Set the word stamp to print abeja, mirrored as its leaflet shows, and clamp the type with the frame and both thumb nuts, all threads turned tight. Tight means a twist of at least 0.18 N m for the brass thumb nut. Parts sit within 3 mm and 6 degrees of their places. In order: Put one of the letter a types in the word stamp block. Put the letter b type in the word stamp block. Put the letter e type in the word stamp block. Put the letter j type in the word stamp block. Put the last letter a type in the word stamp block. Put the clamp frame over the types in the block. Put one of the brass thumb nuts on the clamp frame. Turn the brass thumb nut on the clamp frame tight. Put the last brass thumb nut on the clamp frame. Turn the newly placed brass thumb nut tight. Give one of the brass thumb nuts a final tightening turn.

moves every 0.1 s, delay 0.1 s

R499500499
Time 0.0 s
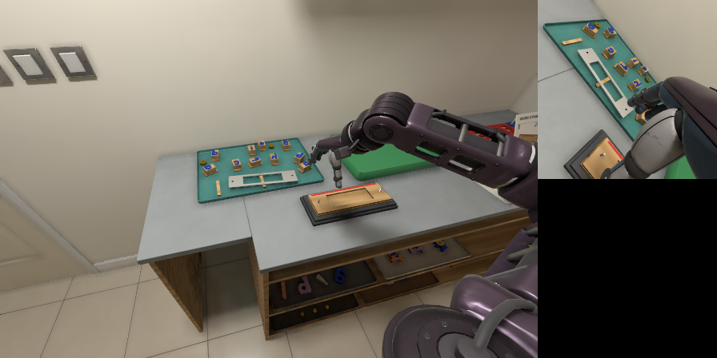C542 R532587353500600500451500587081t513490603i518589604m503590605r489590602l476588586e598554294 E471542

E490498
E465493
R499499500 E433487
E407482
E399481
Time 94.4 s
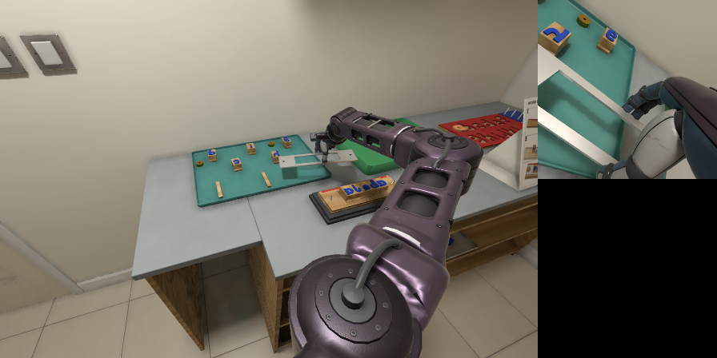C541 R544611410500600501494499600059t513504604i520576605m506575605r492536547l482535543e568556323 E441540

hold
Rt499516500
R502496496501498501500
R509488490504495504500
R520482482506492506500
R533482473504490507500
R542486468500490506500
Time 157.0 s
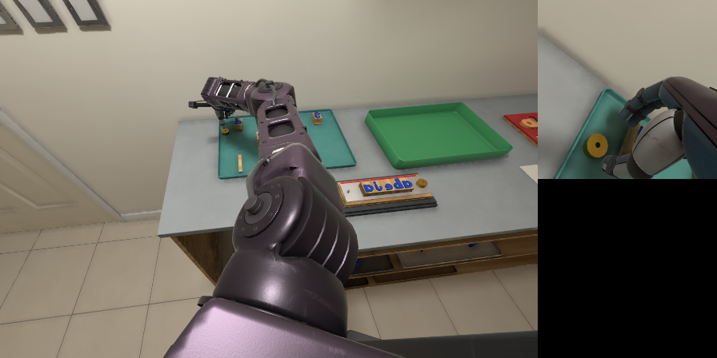C553 R457635419500600500497500600040t513513604i520566606m506566606r492534556l482532550e502571347 E426553

R499527498
R499525498
R500518498
R500510498
hold
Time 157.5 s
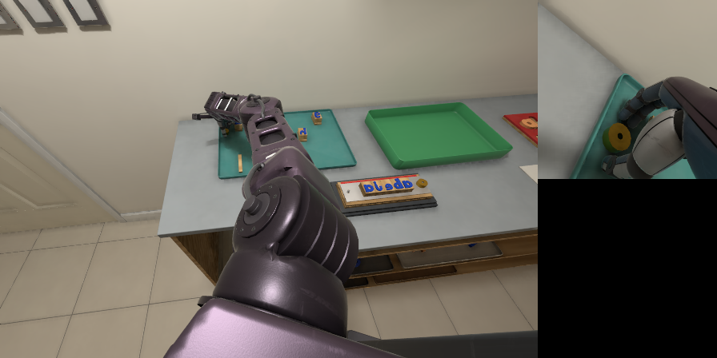C553 R457646419500600500497500600040t513513604i520566606m506566606r492534556l482532550e496577345 E426553

hold
R500500499t500506500i500493500m500493500
Rt500512500i500487500m500487500
Rt500512500
Rt500504500m500494500
Rt500502499i499497499m500499499
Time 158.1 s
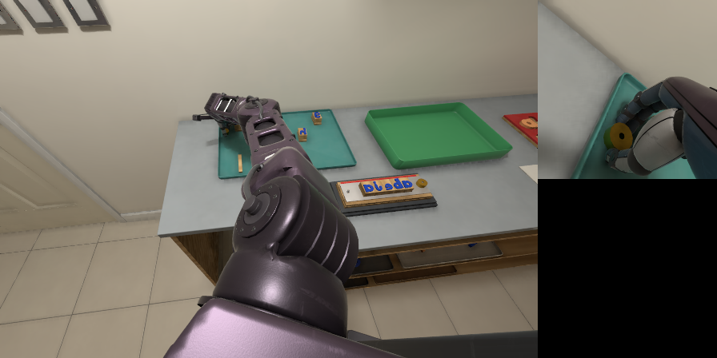C553 R456647419500600500497500600023t513521605i520557606m506556606r492534556l482532550e495578345 E426553

Rt501509497i499494498m499496498r500500498l501501499
Rt502517495i499491497m499493497l501500498
Rt502518495i499490497r500500497l501500498
R500499498i499489497m500492497l501500498
R500494498t502517495r500500498l501500498
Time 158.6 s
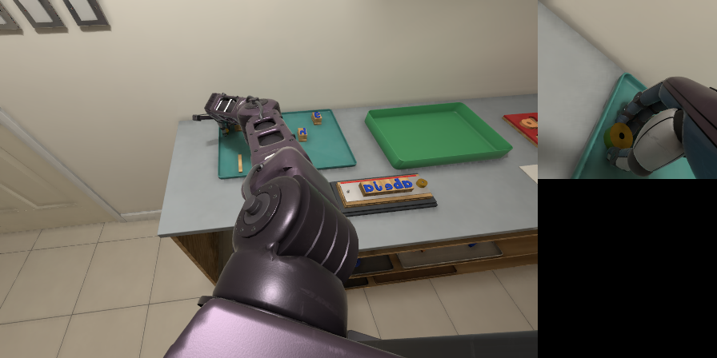C553 R456647419500600500497500600021t513522604i520556606m505555605r492534553l483533548e495578345 E426553

R500487498r500500498l500500498
R501475498t501512497i498492498m500495498r500500498l500500498
R500467498r500500498l500500498
R501465498t501513497r500500498
R500469498r500500498l500501499
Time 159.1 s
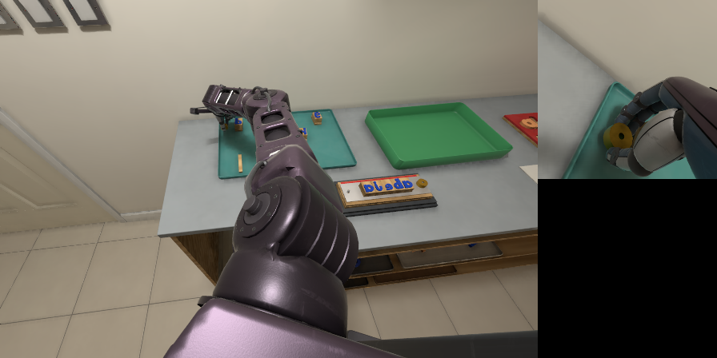C553 R456638419500600500497500600021t512522604i520556606m505555605r492534550l483533545e500573347 E426553

R500480499t502515496i499491498m500494498l500501499
R500492499500499500500t502517495i499490497m500493497r500501499
Rt502518495i499489497l500501499
Rr499501499
hold
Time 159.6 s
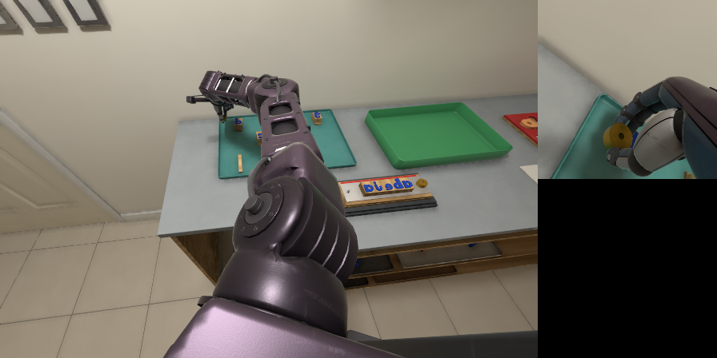C553 R457630419500600500497500600021t512522604i520555606m506554605r492534548l482534544e504569348 E426553

B496501497
B484505490
Rr500501499l500501500 B469509481
R505495496 B459512475
Rt502512497i498492498m499496499r500501499 B458512475
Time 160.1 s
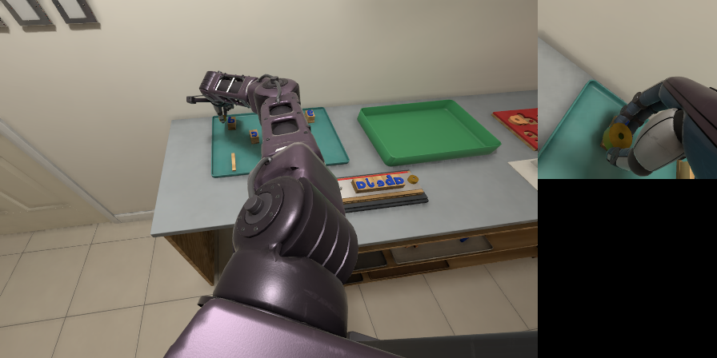C554 R458631418501600500497500600020t512522604i521555606m506554605r491535548l482535543e506568347 E426553

B468509480
B483505489
hold
hold
hold
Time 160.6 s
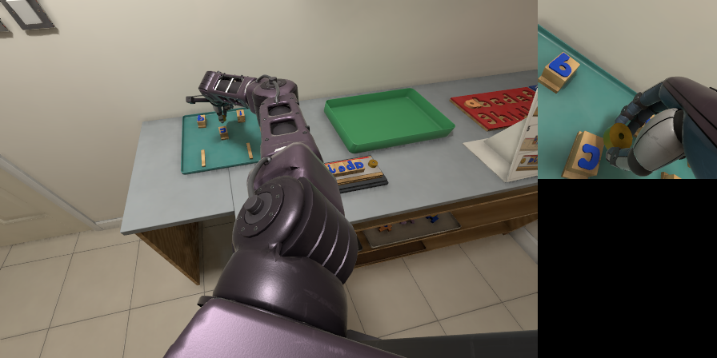C553 R456630419500600500496500600021t513522604i520556606m505555605r491536547l482535543e502569348 E426553

hold
hold
hold
hold
R499494489500498500500
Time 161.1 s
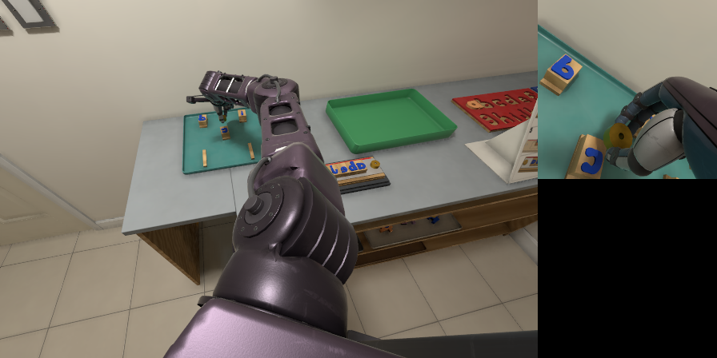C553 R456630419500600500496500600021t513522604i520556606m505555605r491536547l482535543e503569348 E426553

R499488477500495500500
R503483466501491500500t501513496i499491497m500495498
R507481459501488501500t501515496i499490497m500494498
R513480452500482501500t502517495i498489496m500493497
R518481446500475501500t502518495
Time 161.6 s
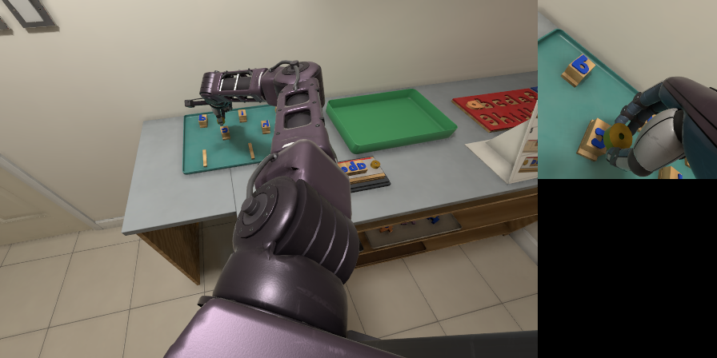C553 R457625407500600502485498599021t512522604i520555606m505554605r491536547l482535543e516560348 E426553

R525483442500467501500
R532486441499460502500
R536490444499454502500
R536493449499451502500
R534496457499450501500
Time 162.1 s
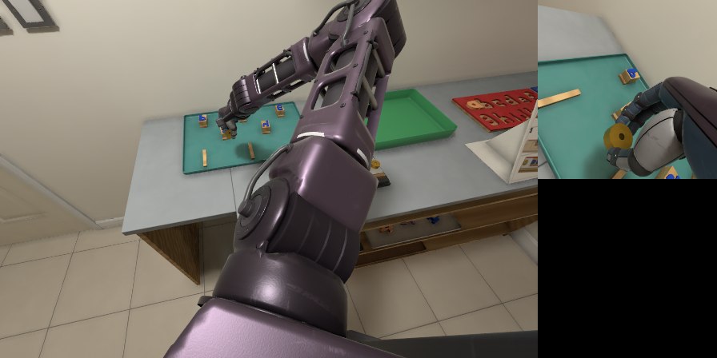C553 R471617381497600502432496573020t512521604i519555605m505554605r491536547l482535543e536533340 E426553

R533498462499449501500
R531500467498448501500
R531501471498449500500
R531502474499448499500
R529503477499448499500
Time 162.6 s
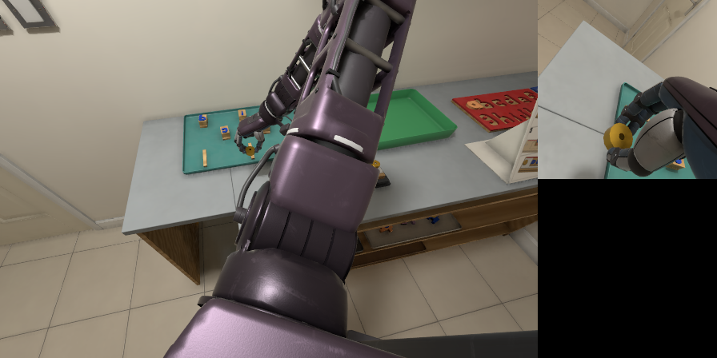C553 R487616362495600498400495494020t512521604i519555605m505554605r491536547l482535543e530518336 E426553

R527504479499448499500
R526504481499449499500
R525504483500449499500
R525504485500448499500
R524505487501448500500
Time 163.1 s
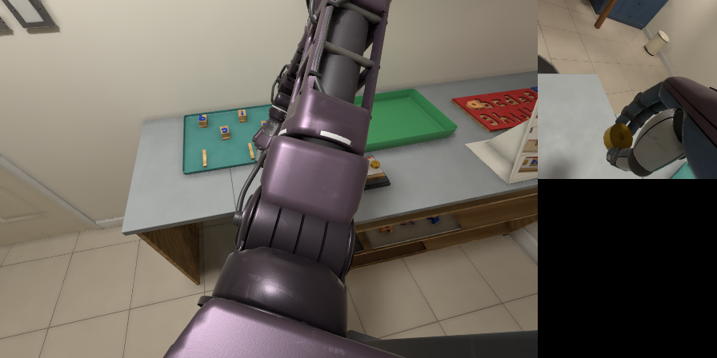C553 R501618352500600495442496419020t512521604i519555605m505554605r491536547l482535543e525521339 E426553

R522505489501449500500
R521505491501449500500
R521505492501449500500
R520506493501449500500
R520506495501448500500
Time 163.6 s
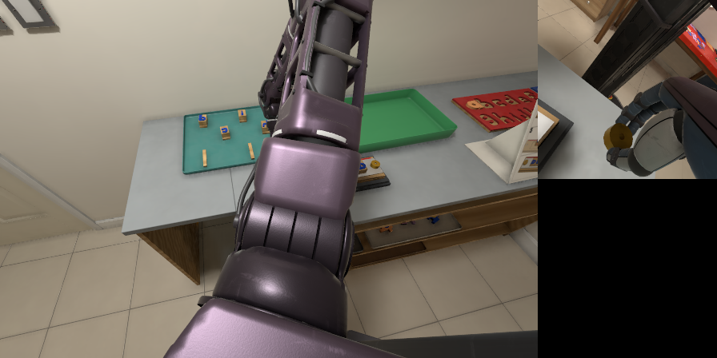C553 R513621347503600498527497404020t512521604i519555605m505554605r491536547l482535543e519521341 E426553

R519506497500448500500
R518506498500448501500
R517506501500449501500
R516507503500450501500
R515507505500451501500
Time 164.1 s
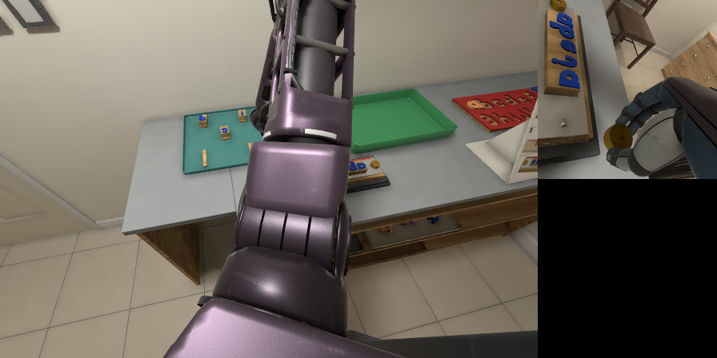C553 R523624347502600501592499461020t512521604i519555605m505554605r491536547l482535543e512517340 E426553

R513508507499453501500
R511508511499454500500
R509509515500456500500
R506508516501464501500
R503506512500476501500
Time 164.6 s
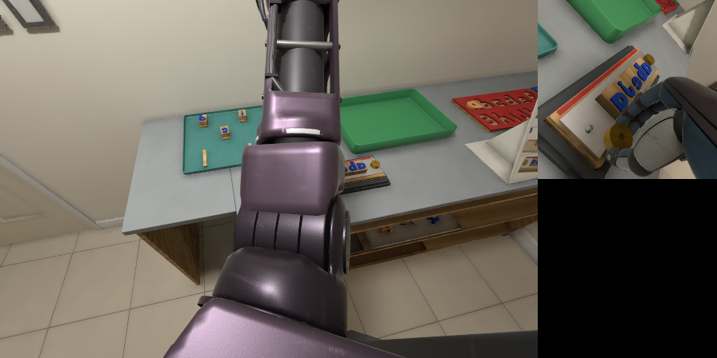C553 R530629352500600500591500541020t512521604i519555605m505554605r491536547l482535543e510519341 E426553

R501502507500488500500
Rt501518494i499490497m500494498
R499499500501499500500
R499499499501500500500
R500500499
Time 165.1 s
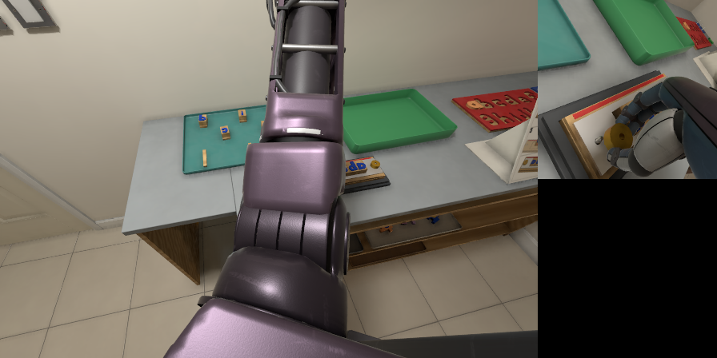C553 R530630356500600499580501560020t512522604i519555605m505554605r491536547l482535543e512520342 E426553

Rt502512497i499492498m500496499
R499501501
R497505504
R497507505500500499500
R498508504
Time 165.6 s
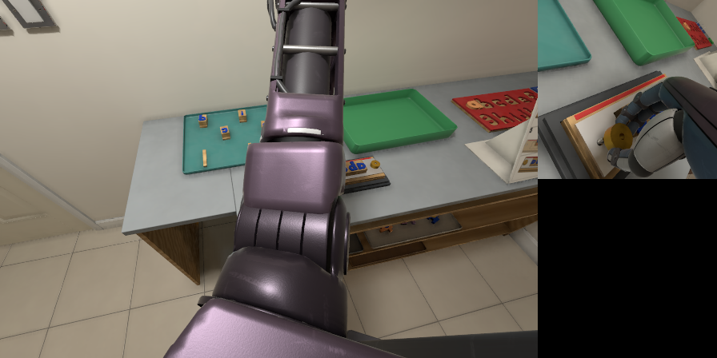C553 R530631356499600500580501560021t511522604i520555605m505555606r491536547l482535543e512521342 E426553

R499506500
R500504499
R500503499
R499503499
R499502499
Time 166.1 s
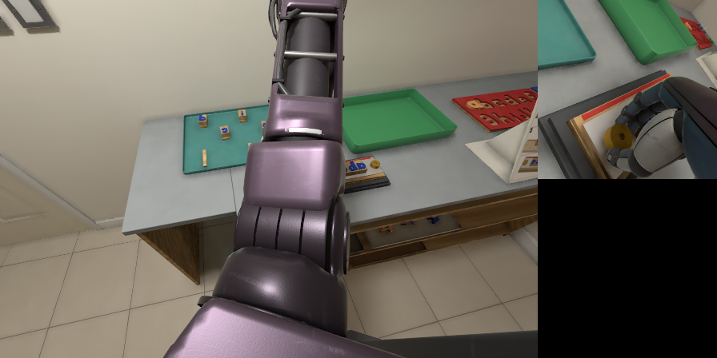C553 R530634357500600500580500560021t511522604i520555605m505555606r491536547l482535543e513525343 E426553

R499502499
hold
hold
hold
hold
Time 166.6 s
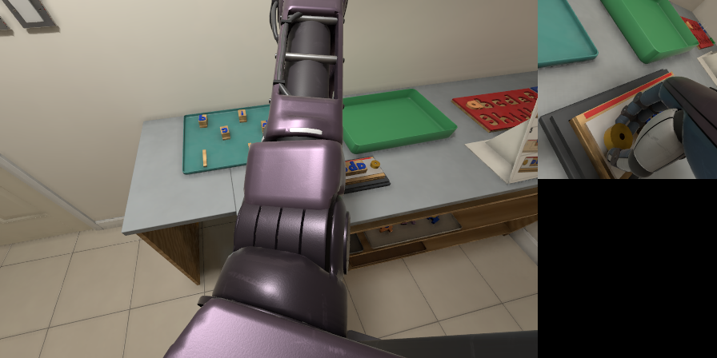C553 R530636357500600500580500560021t511522604i520555605m505555606r491536547l482535543e513526344 E426553

hold
R499500500
hold
hold
Rt503513497
hold
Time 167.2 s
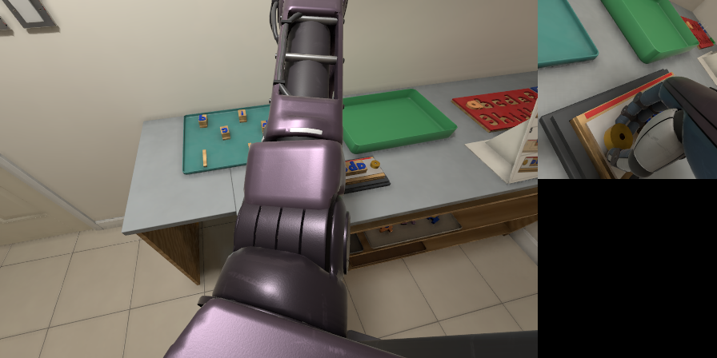C553 R529636358500600500580500560021t511521604i520555605m505555606r491536547l482535543e513526344 E426553

hold
R499500499
R499502499
hold
R499502500500502500500
